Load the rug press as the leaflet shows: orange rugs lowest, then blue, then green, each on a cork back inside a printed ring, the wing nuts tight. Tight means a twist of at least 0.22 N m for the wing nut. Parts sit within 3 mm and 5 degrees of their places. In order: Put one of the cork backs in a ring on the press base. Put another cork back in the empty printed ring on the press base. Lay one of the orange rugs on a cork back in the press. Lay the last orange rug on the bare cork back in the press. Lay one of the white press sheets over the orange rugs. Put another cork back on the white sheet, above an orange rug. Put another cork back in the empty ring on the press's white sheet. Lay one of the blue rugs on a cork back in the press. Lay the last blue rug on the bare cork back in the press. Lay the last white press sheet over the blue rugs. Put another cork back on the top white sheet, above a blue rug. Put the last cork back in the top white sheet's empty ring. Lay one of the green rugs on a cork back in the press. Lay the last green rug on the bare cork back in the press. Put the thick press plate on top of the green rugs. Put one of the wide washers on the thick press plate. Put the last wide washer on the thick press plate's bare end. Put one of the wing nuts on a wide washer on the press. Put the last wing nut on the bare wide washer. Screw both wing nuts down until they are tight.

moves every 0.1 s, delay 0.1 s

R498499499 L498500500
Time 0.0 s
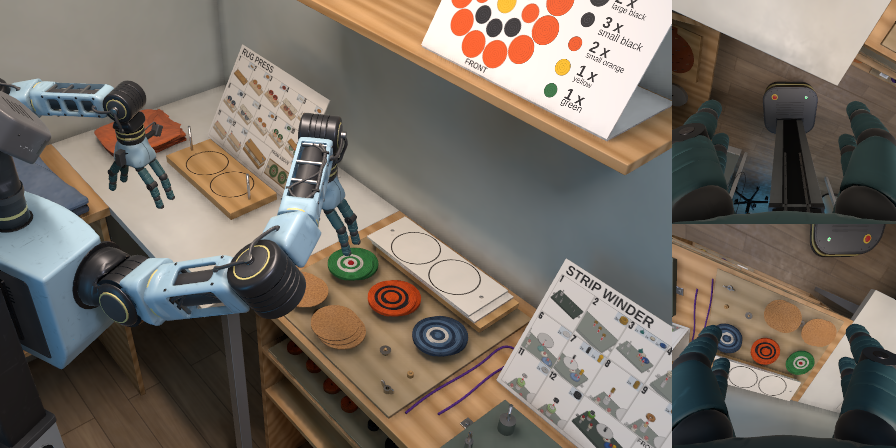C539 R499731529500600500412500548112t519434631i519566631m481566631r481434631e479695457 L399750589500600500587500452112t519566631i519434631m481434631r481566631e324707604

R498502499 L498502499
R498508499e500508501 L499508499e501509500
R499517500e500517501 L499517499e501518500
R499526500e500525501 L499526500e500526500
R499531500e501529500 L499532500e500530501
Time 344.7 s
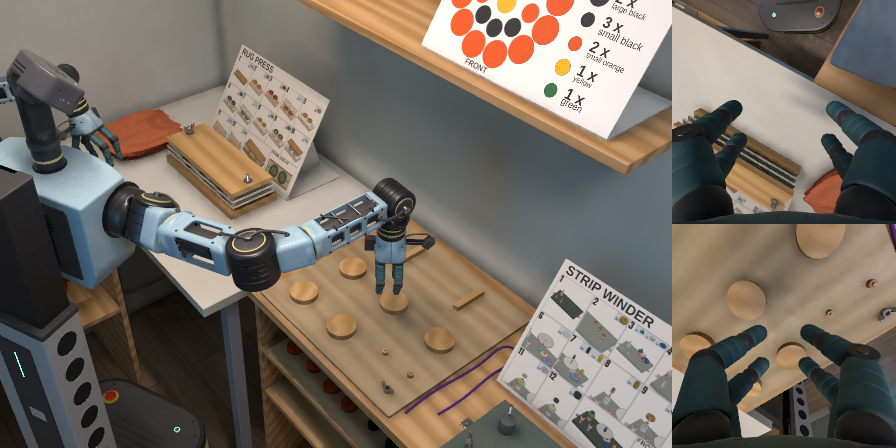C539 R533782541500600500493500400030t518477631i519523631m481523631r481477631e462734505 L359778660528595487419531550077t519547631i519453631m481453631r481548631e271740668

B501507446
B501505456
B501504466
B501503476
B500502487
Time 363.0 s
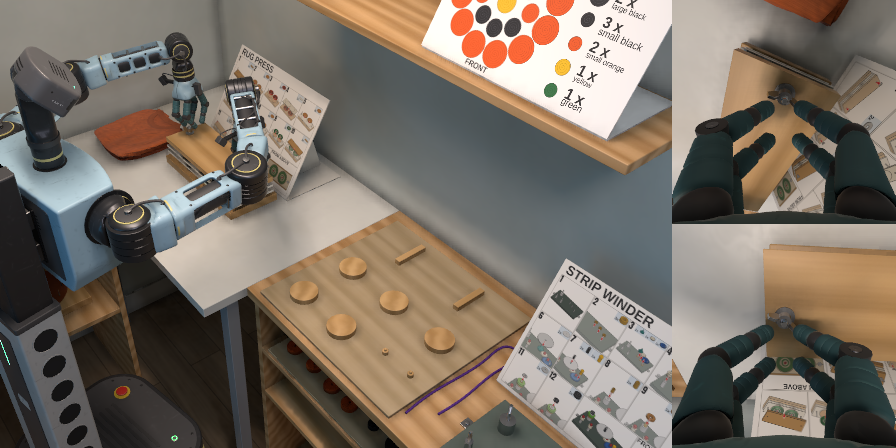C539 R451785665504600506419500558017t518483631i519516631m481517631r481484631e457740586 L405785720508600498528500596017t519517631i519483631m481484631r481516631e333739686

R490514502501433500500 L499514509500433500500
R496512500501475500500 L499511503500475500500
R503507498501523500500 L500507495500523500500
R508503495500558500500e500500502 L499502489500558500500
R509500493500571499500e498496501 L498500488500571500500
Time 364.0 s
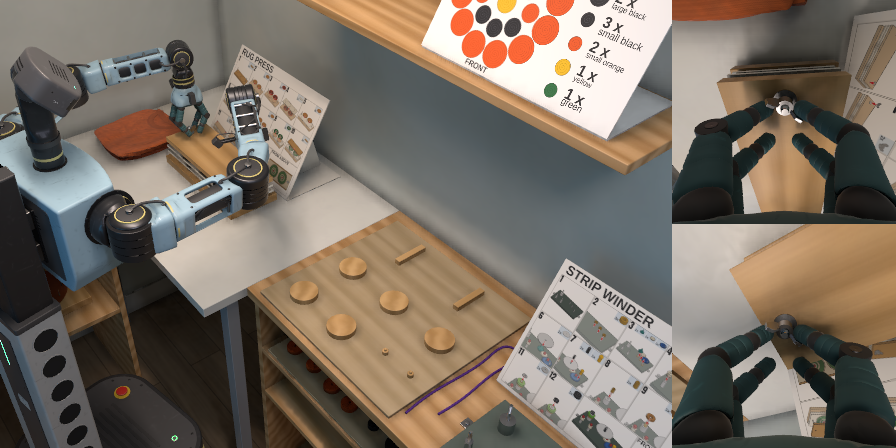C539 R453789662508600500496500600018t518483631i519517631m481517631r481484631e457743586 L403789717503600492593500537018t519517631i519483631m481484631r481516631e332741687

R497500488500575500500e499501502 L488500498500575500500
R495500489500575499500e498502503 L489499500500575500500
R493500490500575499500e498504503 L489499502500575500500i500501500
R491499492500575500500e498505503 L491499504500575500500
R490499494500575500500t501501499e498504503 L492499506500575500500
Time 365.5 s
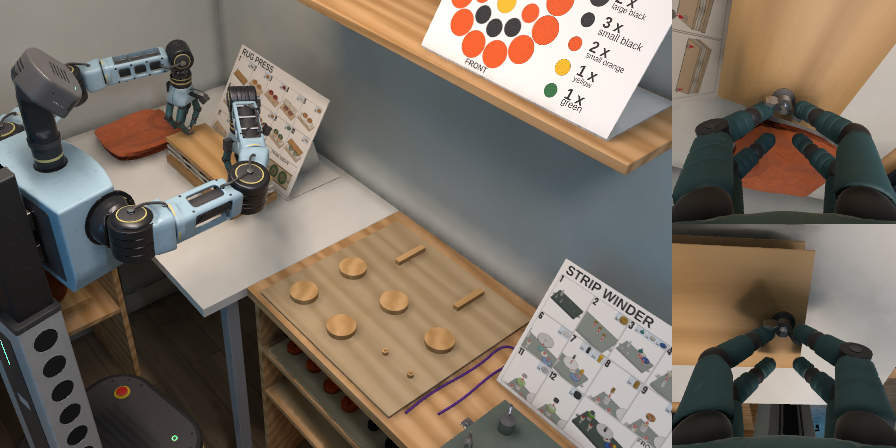C539 R445789659493600494566500425016t518484631i519517631m481517631r481484631e457747586 L397790723493600504451500413016t519517631i519484631m481484631r481516631e332740687

R502494496500475500500 L498494495500475500500
R505490495500451500500 L498489492500452500500
R508487494500434500500t500499500 L498487489500434500500i500500501
R510487495500427500500e499490501 L500487488500427500500
R511489498500426500500e499488500 L503489488500425500500t500501501
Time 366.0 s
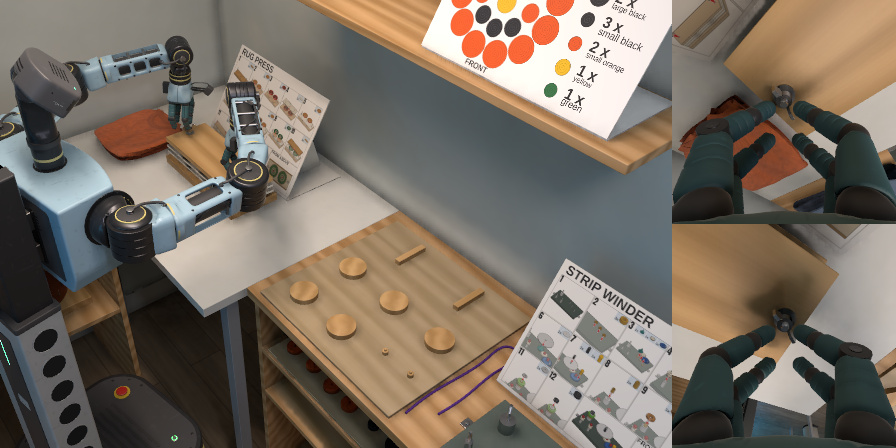C539 R447786657498600491599500483016t518484631i519516631m481517631r481484631e457744587 L396786720492600499516500401015t519516631i519484631m481484631r481516631e332739686

R511491500500425500500e499490502 L505491489500425500500t500501500i500499500
R510495503500425501500e499493500 L507495490500426500500
R509497505500425501500e499496501 L508497492500426500500
R507499507500426501500e499495501 L509499494500425500500
R506499508500426500500 L510499496500425500500
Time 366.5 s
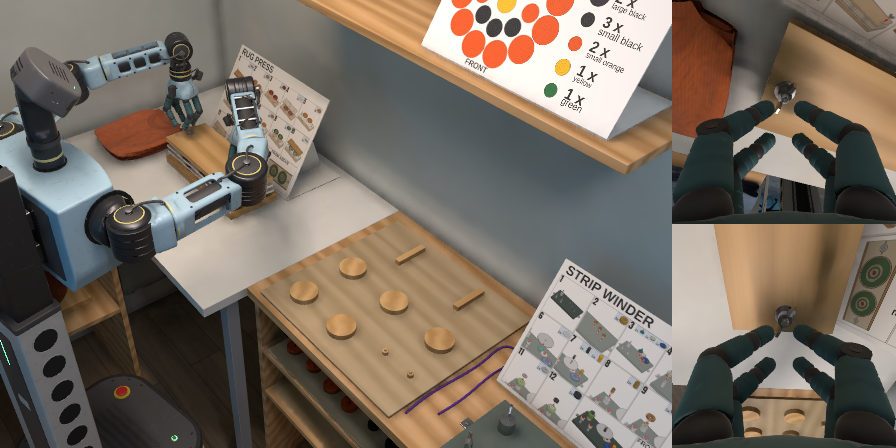C539 R451784659506600494567501575017t518484631i519516631m481517631r481484631e457741587 L399784717497600493592500461017t519517631i519483631m481484631r481516631e333739686

R503499509500425500500 L510499499500425500500
R501499509501425500500 L510499501500426500500
R498500509501425500500 L509500504500425500500
R496501509501425500500e500500500 L508501506500425500500
R493505508500425500500e499501501 L506505507500425500500e500500499
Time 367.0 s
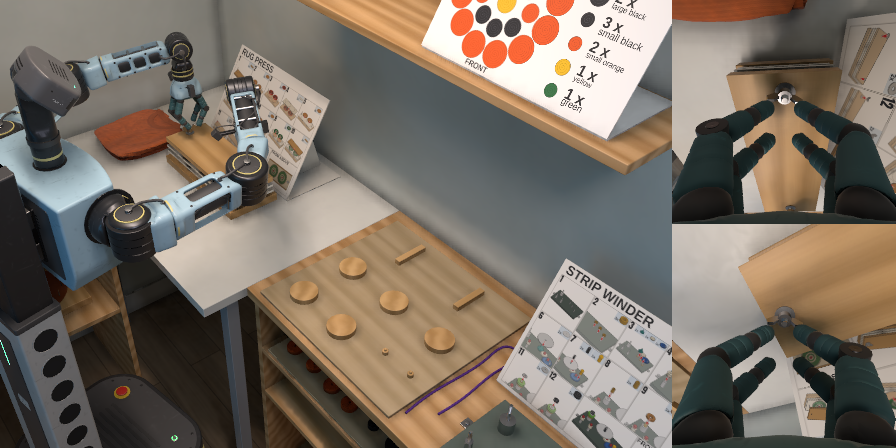C539 R452784664507600504452500588017t518484631i519516631m481517631r481483631e457741586 L404784718506600494567500574017t519517631i519483631m481484631r481516631e333739686

R491508506500426500500e499504502 L504508508500426500500
R490512504500426500500e500508500 L501512509500426500500
R491514502500434500500e500508500 L499513509500434500500
R496511500500475500500e500505500 L499511503501475500500
R503507498500522500500e499503501 L500507495501522500500
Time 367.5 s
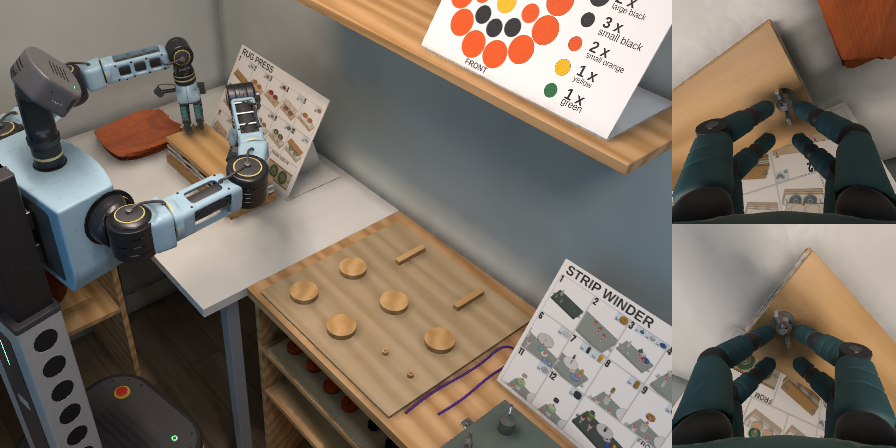C539 R449789666501600508401500511017t518484631i519516631m481517631r481483631e457743586 L405789722508600501478500597017t519517631i519483631m481484631r481516631e332740687

R508503495500558500500e500501500 L499503489500558500500
R509501493500571500500e499501501 L498500488500571500500
R508499491500574499500e499500501 L495499489500574500500
R506499490500575499500e499501502 L494499490500575500500
R504499489500575499500e499501502 L491499491499575500500
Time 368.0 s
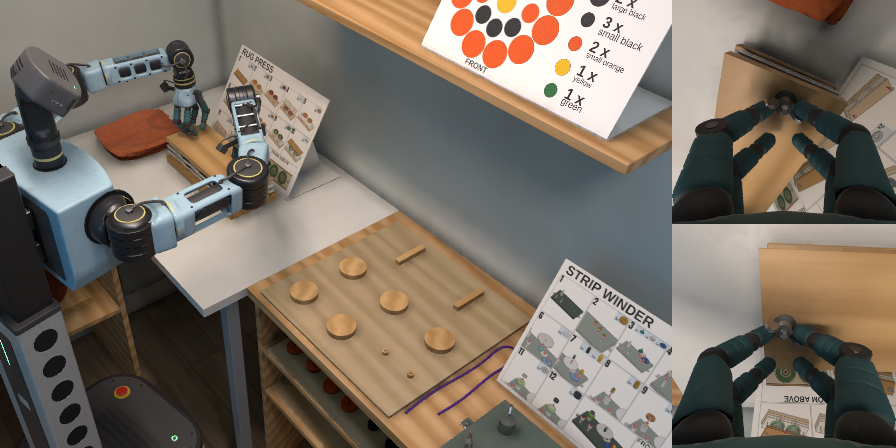C539 R452790664507600504443500582017t518483631i519517631m481517631r481483631e457743586 L405790718506600495559500581018t519517631i519483631m481484631r481516631e332741687

R501499488500575499500e499502501 L490499493499575500500
R499499488500575500500t501500500e499501501 L489499496500575500500
R497499488500575500500 L489499498500575500500i500501500
R495499489500575500500 L489499500500575500500t500499501
R492500490500575499500 L489499502500575500500
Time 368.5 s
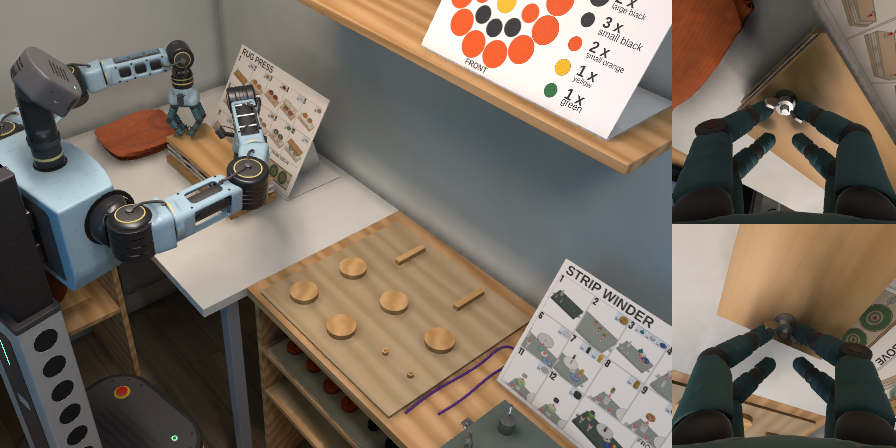C539 R452789659506600495559501581018t519483631i519517631m481517631r481483631e457744586 L400790717497600492596500470018t519517631i519483631m481484631r481516631e332741687

R491500492500575499500 L490500505500574500500i500502499
R490500494500575499500e498504503 L492500506500574500500
R489499497500575500500e498503502 L494500508500575500500t499499499
R489500499500574500500e498505502 L496499509500575500500
R489500501500574500500e498505503 L499499509500575500500
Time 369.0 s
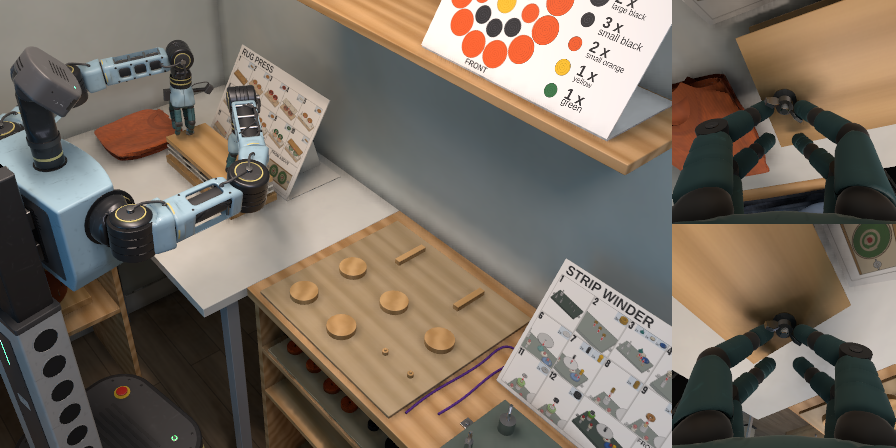C539 R447790657498600491598500482018t519483631i519517631m481517631r481483631e457746586 L397790720492600499515500401017t518517631i519483631m481484631r481516631e332740687

R491499502500566500500t500501500 L500498508500567501500
R496494500500525500500 L500494502500525501500t500499500
R502489496500478500500 L498489495500477500500
R507486495500443500500 L498486490500442500500
R509487496500429500500 L499487488500429500500
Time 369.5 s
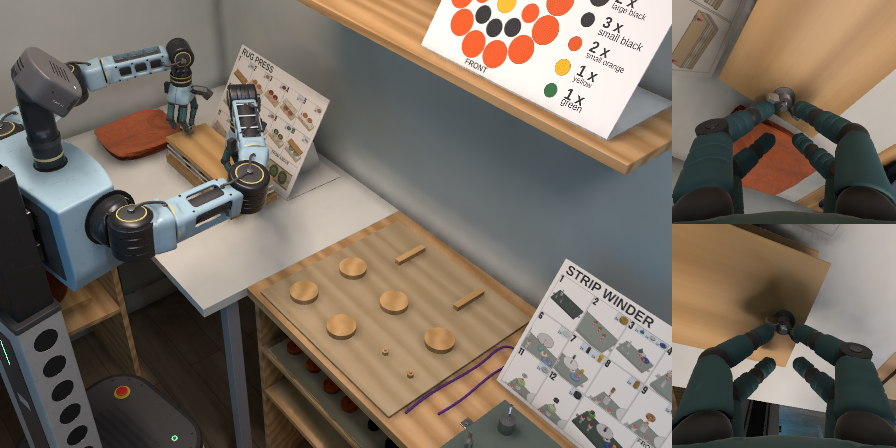C539 R446787657497600492592500462017t519484631i519517631m481517631r481483631e457746587 L396787721492600500494500400016t518516631i519484631m481484631r481516631e332739687

R511489498500426500500e499489503 L503489488500426500500i500499501
R511492500500425500500e500489499 L505492489500425500500t500501500
R511494503500425500500e500489499 L507494490500425500500i500499500
R509497505500425500500 L508497492500425500500
R507498507500425500500 L510498494500425501500
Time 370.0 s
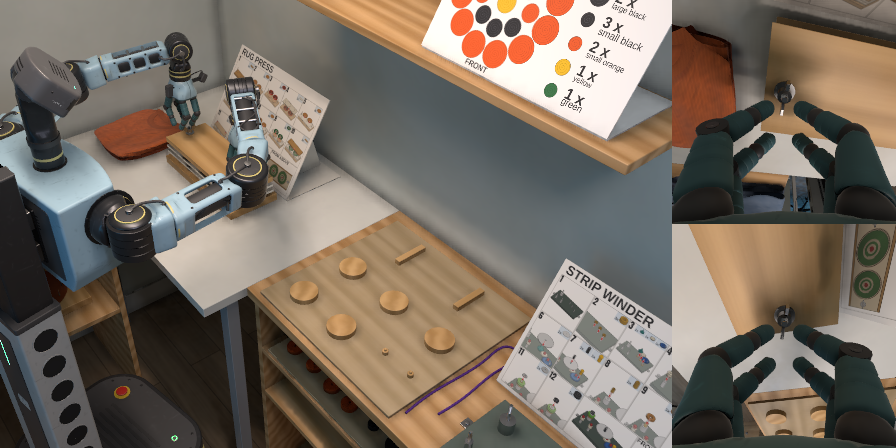C539 R451784658506600493575500566017t519484631i519516631m481517631r481483631e457742587 L399784717496600493587500451017t518517631i519483631m481484631r481516631e333738686

R505500508500425501500 L510500497500425501500
R503500509500425501500 L511499499500426500500
R501500509500426500500 L510499501501426500500
R498500509500426500500e499496501 L509500503501426500500
R495501509500425500500 L508501506500425500500
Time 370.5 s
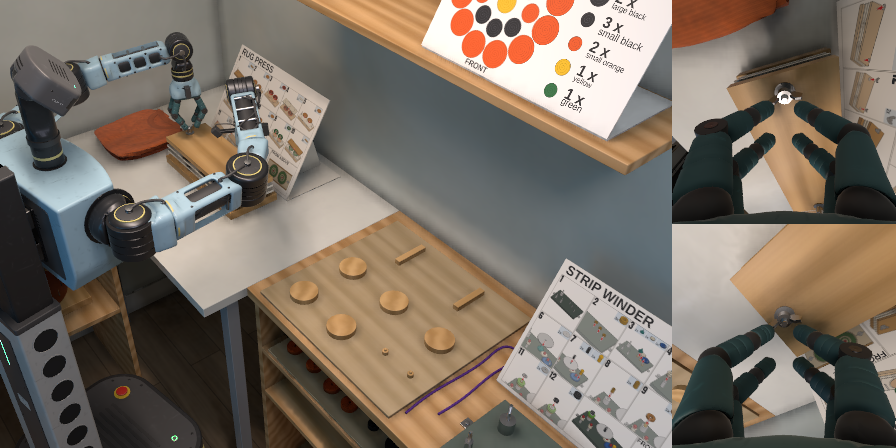C539 R453784663508600502473500596017t519484631i519516631m481517631r481483631e457741586 L404784717504600493582500557017t518517631i519483631m481484631r481516631e333739686

R493504507500425500500 L506505508500425500500
R492508506501425501500 L504508509500425500500
R490512504501425501500 L501512509500425500500e500501500
R490514502500434500500 L500513508501433500500
R496511500500475500500e500503501 L499511502501475499500
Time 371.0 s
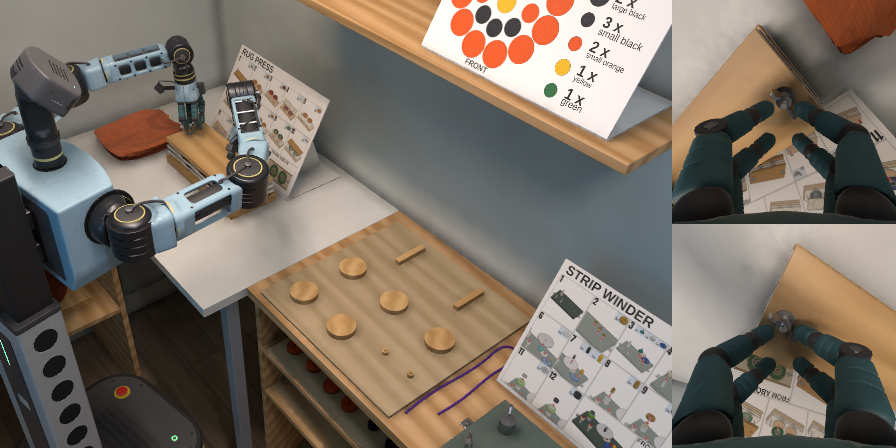C539 R449788666501600508402500519017t519484631i519516631m481517631r481483631e457744586 L405788722508600501485500599017t518517631i519483631m481484631r481516631e333740686

R503507498500523500500 L499506495500523499500
R508502495500558500500 L499502490500558500500
R509500493500571499500 L498500488500571500500
R508500491500574499500 L496500488500574500500
R506500490500575499500e499500501 L493500489500575500500
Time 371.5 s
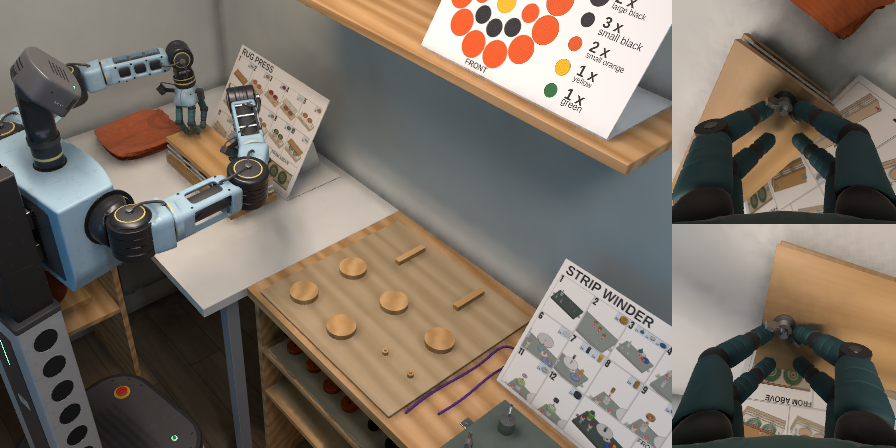C539 R452790664506600505434500575017t519484631i519517631m481517631r481483631e457744586 L405790719507600496549500587018t518517631i519483631m481484631r481516631e332741687

R503500489500575500500e499499501 L491499491500575500500
R501499488500575500500 L490499493500575500500
R499499488500575500500 L489499496500575500500t500499500
R497500488500575499500 L488500498500575500500i500501501
R494500489500575499500 L488500501500575500500
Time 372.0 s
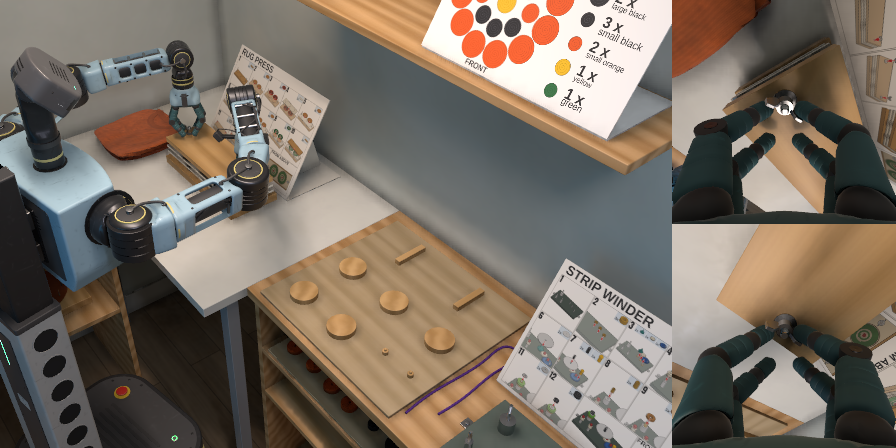C539 R452790660507600496540501592017t519484631i519517631m481517631r481483631e457745586 L401790717500600492600500493018t519517631i519483631m481484631r481516631e332741687

R492500490500575499500e498504503 L489499503500575500500
R491499492500575500500t500499500e498504503 L491499505500575500500i500501500
R490500494500575500500e498504503 L492500506500575500500
R489500497500575500500e498503503 L494500508500575501500t500498499
R489500499500575499500 L496500509500575501500i500502499
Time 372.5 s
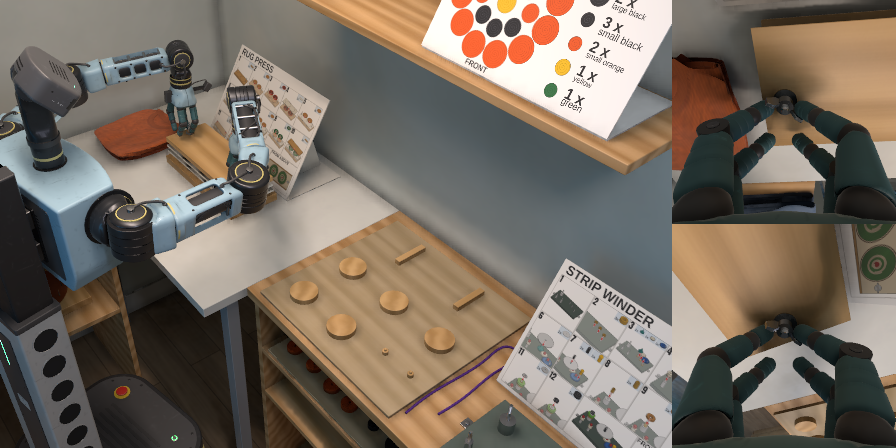C539 R448790657500600491600500504018t519483631i519517631m481517631r481483631e457747586 L397790719493600497536500407018t519517631i519483632m481484631r481516631e332740687

R489499501500574499500t500501500 L499499509500574500500
R490499503500570500500 L500499509500570500500
R493499502500550500500 L501499506500550500500
hold
R499500499500509500500 Li500501499
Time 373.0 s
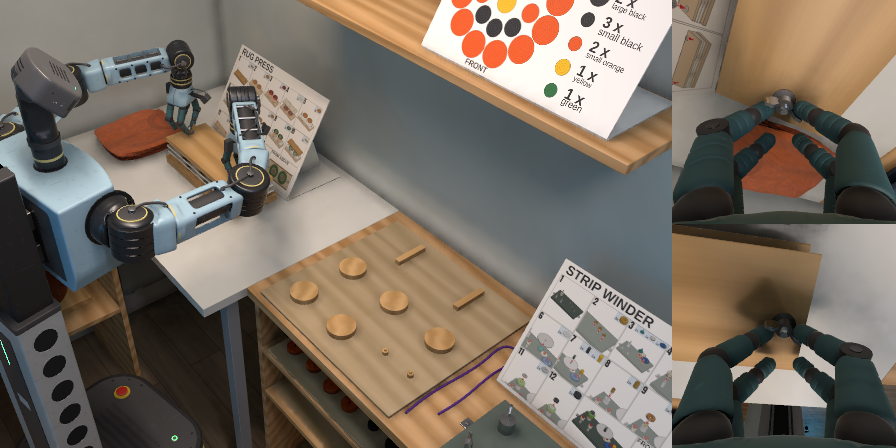C539 R445790659494600494567500426017t519483631i519517631m481517631r481483631e457749587 L397790723492600504452500412017t519516631i519484631m481484631r481516631e332740687

hold
hold
R502494496500475500500 L498494495500475500500t500499500
R505489494500450500500 L497489491500450500500
R508486494500431500500e499487502 L498486488501432500500
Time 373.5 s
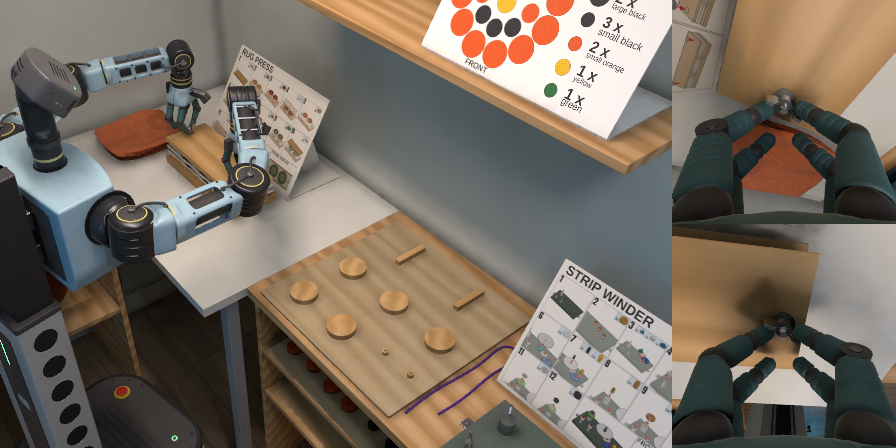C539 R445789658494600493576500435017t519483631i519517631m481517631r481483631e457749587 L397789723492600503464499407016t519516631i519484631m481484631r481516631e333740687

R510487495500426500500e500485501 L500487488501427500500t500501501i500500501
R511489498500425501500 L503489488500426500500i500499501
R511492500500425501500 L504491489500425500500t500501500
R510494503500426500500 L507494490500425500500
R509497505500426500500 L508497492500425500500
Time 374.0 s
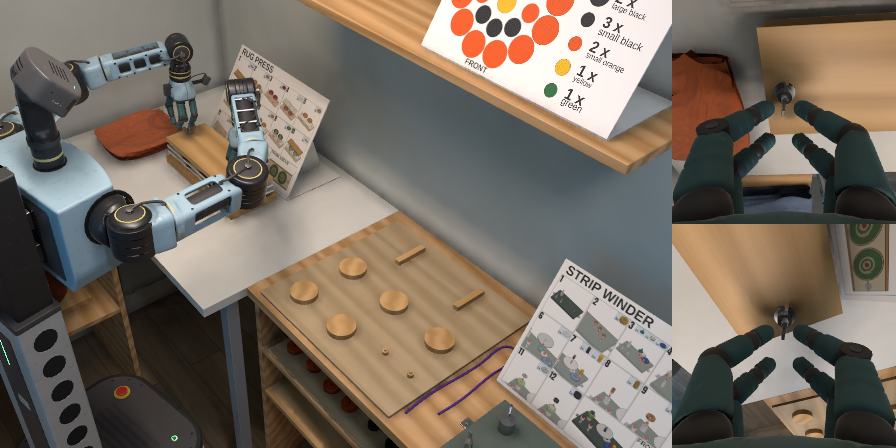C539 R450784658504600492588500548017t519483631i519516631m481517631r481483631e457743587 L398784718494600494574500433017t519517631i519483631m481484631r481516631e333739686

R507499507500425500500e499494501 L509499494500426500500
R505499508500425500500 L510499496500426500500
R503499509500425500500 L511499499500425500500
R501499509500426500500 L510499501500425500500e501497499
R498500509500425501500 L509500504500425500500
